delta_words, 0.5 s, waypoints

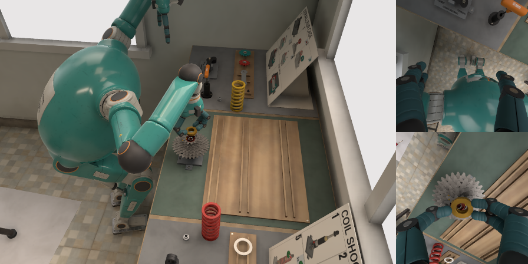R -25 848 874, -1 100 -1, 81 1 58, 32, tips 0 -26 130, 12 23 130, -12 23 129. L -138 707 1327, 0 100 0, 22 0 -98, 126, tips 0 75 145, 12 -74 147, -12 -74 147. Base. Camera 958, 0 70 72, 100 0 0

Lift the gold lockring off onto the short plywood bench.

R right 12 down 51 away 95 cw 21 close 15t500512494i500488495m500491496 L right 0 B500500500
